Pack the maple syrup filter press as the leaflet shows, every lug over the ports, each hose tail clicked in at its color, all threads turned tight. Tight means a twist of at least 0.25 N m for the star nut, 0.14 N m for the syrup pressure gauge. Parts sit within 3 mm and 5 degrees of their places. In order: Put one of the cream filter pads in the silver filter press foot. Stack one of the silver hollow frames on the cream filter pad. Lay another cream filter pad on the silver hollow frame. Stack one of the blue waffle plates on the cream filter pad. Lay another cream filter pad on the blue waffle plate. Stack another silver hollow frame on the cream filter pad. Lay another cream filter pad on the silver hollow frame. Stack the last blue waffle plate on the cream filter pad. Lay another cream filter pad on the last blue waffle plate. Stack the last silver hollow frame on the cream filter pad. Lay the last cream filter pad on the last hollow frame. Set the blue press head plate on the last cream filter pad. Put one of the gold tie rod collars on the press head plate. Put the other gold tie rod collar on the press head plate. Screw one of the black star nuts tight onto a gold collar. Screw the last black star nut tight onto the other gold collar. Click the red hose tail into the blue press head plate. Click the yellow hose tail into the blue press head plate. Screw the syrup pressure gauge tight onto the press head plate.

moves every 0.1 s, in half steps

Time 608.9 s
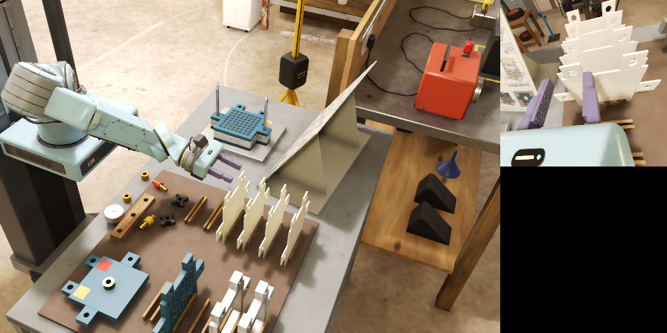C542 R501703467590521461460500408042e396641463

R524506490
R521506492
R511502495
R503500498
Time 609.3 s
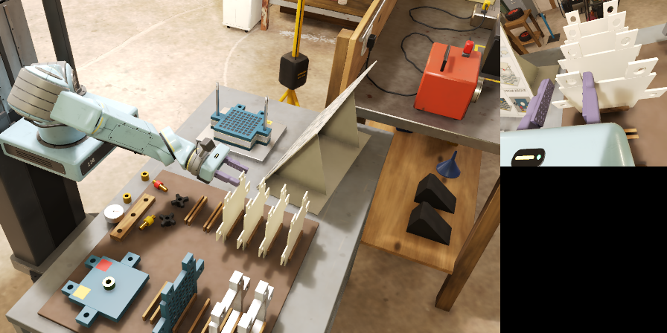C542 R504704466590521461460500408042e399643462

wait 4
R497500499
hold
hold
hold
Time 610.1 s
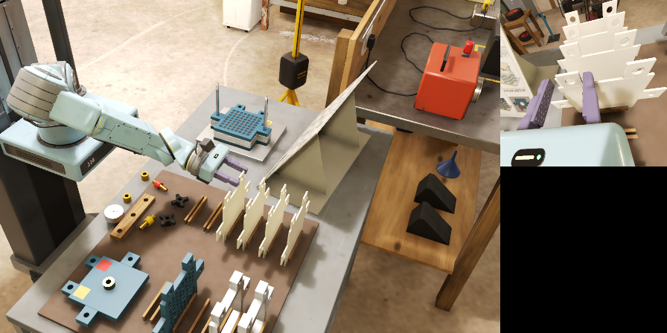C542 R504704465590521461460500408042e398643462

R500500500500502500460
R500500500500502500460
R500500500500500500460
hold
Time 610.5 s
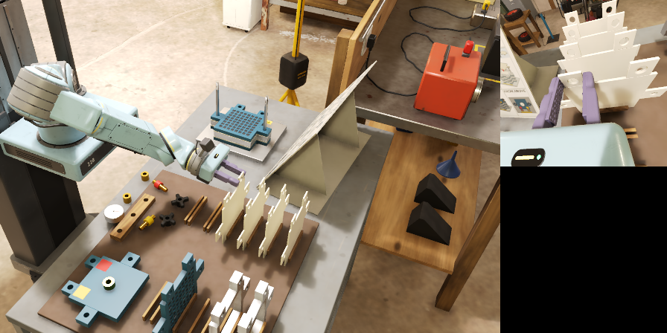C542 R504704465590521460460500408027e399643462

R500500500
hold
R500486500
R500462500
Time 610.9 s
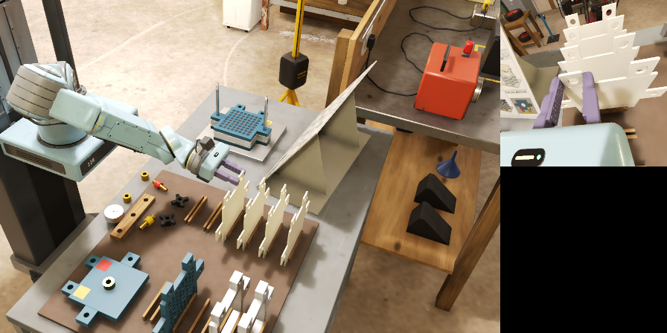C542 R504702465590521460460500408027e398642463

R501444506499498503500
R504436514500494507500
R507424526497486514500
R508410542492476521500
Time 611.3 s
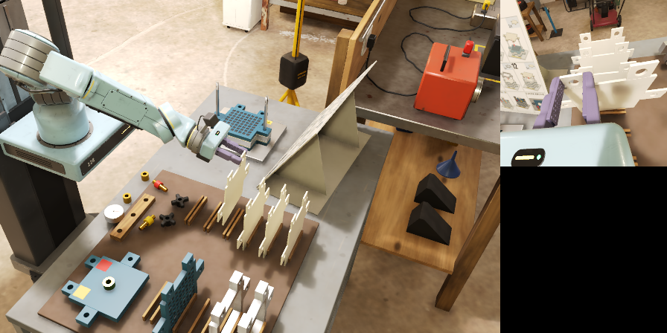C542 R505686470591527467467495406027e395627472

R509412556492468529500
R508428566492466533500
R507450568491464534500
R505474568491462534500
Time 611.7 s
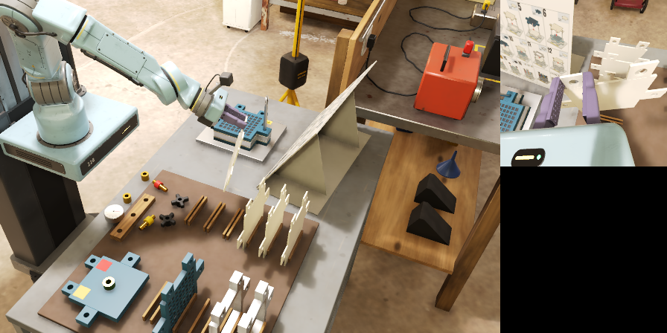C542 R507672484588547488496483402027e391608491

R503488569491462534500
R499496571489464535500
R498500577488464538500
R498504577488466538500e531482558
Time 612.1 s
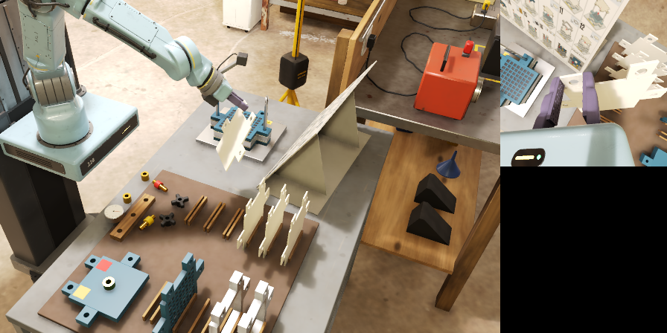C542 R507671500572569506529478407027e396601506

R496508578487468536500
R494512581484468536500
R494516584482468535500
R490520586478470537500
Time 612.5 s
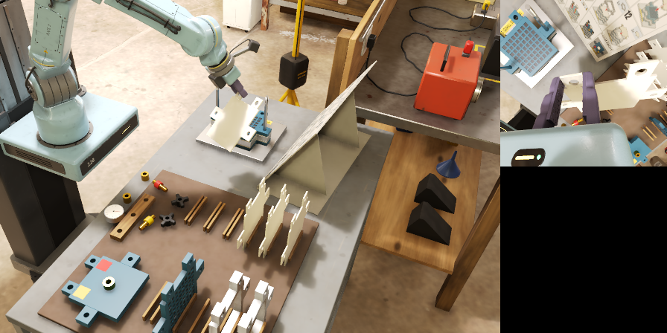C542 R505674519549587511557478420027e403599517

R491522588478472537500
R491522591478472537500
R490524593477472538500e555516539
R490524598476472536500
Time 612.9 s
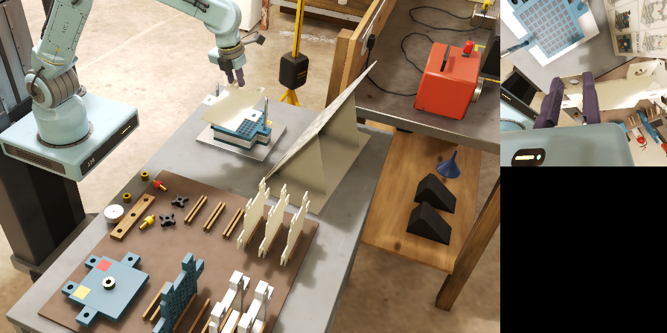C542 R503679539521598502577485438027e414601526

R490524598476474536500
R491524600474476537500
R492522592476478534500
R494518577481482526500
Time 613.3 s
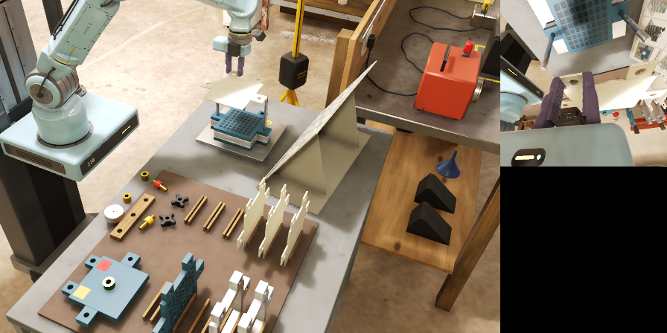C542 R501684560496599486589497455027e428607539

R493512549487490517500
R497506521494496509500
hold
hold
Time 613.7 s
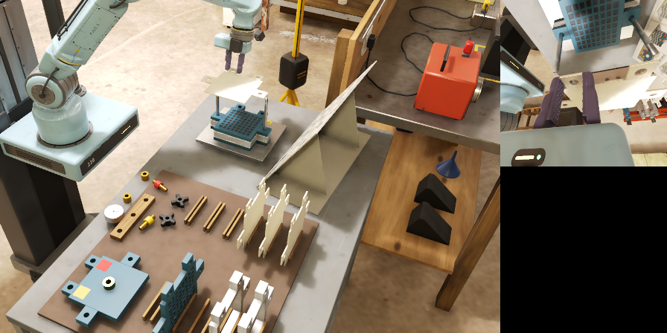C542 R500685564491598481591500458027e433611544

hold
R509508518
R518516536
R521522546e529526517
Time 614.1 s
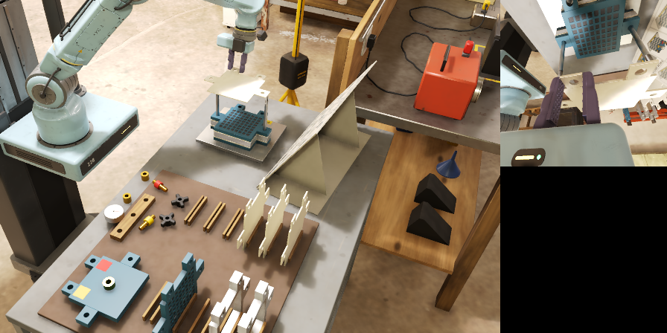C542 R503688569491598481591500458027e435613546

R521522546
R517524534
R510526524
R505520511
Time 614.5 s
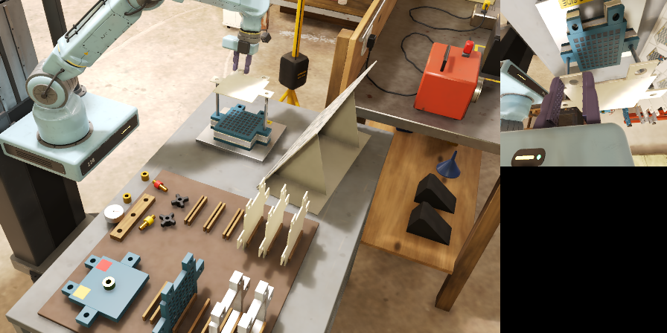C542 R506693576491598481591500458027e441618550

R501512502
R499510498
R500510500
hold
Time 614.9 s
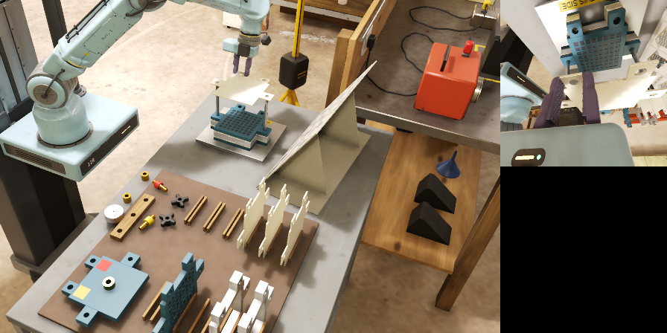C542 R506695576491598481591500458027e442619550

R500502500
hold
hold
R500526500
R500554500
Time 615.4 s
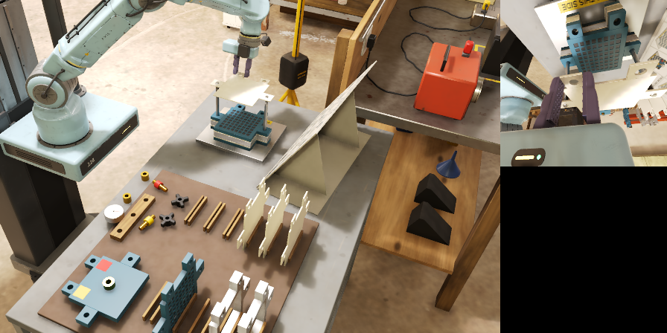C542 R506697576491598481591500458027e442619550

R500576500
R500584500e529532494
R500582500
R500572500
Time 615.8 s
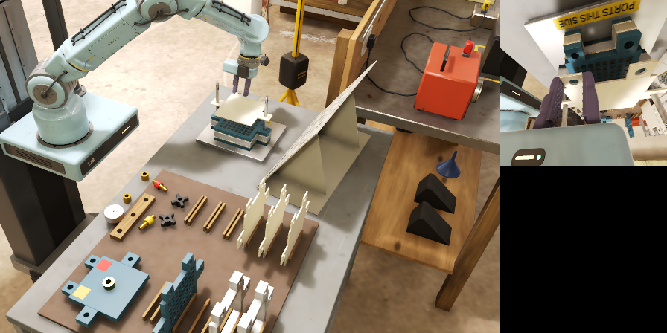C542 R506715576491598481591500458027e448626549

R498552501
R498534501
R500516500
hold
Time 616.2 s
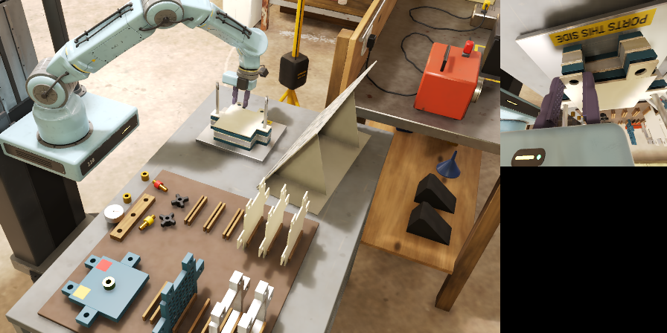C542 R506724576491598481591500458027e451630550

R500500500
hold
R500500500500500500515
hold
hold
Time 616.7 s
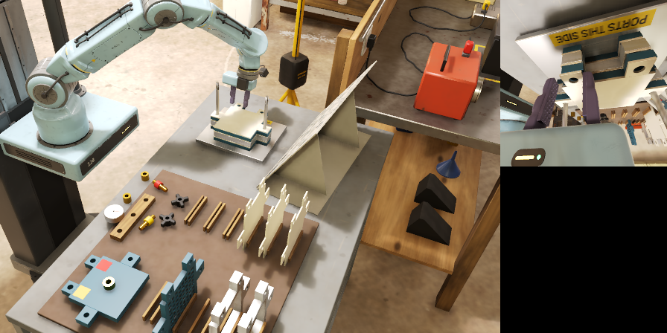C542 R506724576491598481591500458041e451630550

hold
R500496500
R506474501
R511448498
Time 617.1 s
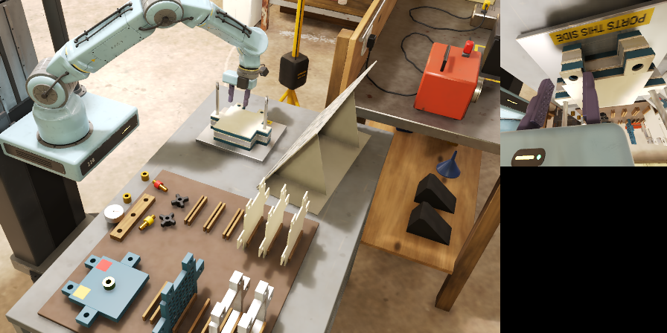C542 R506721576491598481591500458042e451629550

R510428470504504500500
R509418438507508500500e469464451
R506422411511512498500
R504436401512514497500
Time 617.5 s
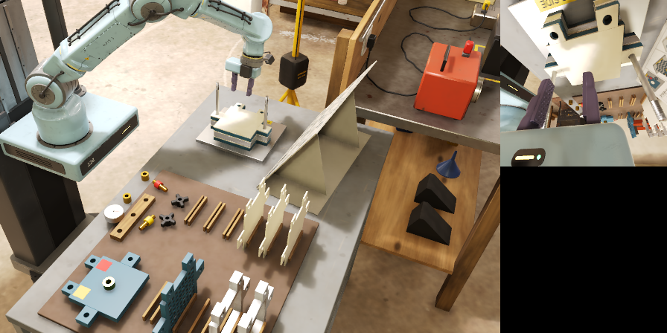C542 R508705564491599487588502453042e444621541

R503446395512516497500
R502454390513520494500
R498464388514522492500e464482431
R496470384515524490500e462486427
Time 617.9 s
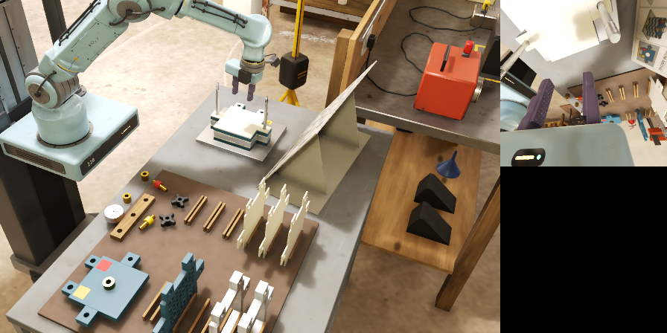C542 R509694540494600498581503441042e436616527

R496482380515528490500e464492431
R494490384516530488500e464496435
R493496382517530485500e463500433
R491498380515530486500e466504434
